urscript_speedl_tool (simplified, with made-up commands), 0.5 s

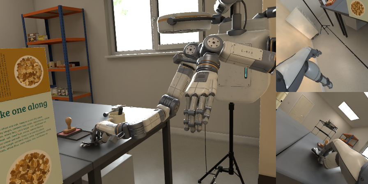R -206 371 954, -56 75 36, -63 -66 41, 1, tips 15 41 123, 21 57 125, 5 56 125, -12 53 122, -27 55 109. L 150 205 641, 0 100 0, 54 0 84, 96, tips 15 12 123, 21 -106 124, 4 -106 125, -13 -107 122, -28 -104 102. Camera 1136, -1 17 98, 100 7 0

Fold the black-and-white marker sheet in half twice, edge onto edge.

right: speedl(in_tool([0.000, -0.015, 0.001, 0.65, -0.01, 0.00]), a=5)
right: rq_move(198)
right: set_thumb([-0.001, -0.039, 0.007])
right: set_index([0.001, 0.026, 0.003])
right: set_middle([0.000, 0.018, 0.001])
right: set_ring([0.000, 0.022, 0.000])
right: set_little([-0.001, 0.022, 0.000])
left: speedl(in_tool([0.000, 0.000, 0.000, 0.00, 0.00, 0.00]), a=5)
left: rq_move(0)
left: set_thumb([0.000, 0.000, 0.000])
left: set_index([0.000, 0.000, 0.000])
left: set_middle([0.000, 0.000, 0.000])
left: set_ring([0.000, 0.000, 0.000])
left: set_little([0.000, 0.000, 0.000])
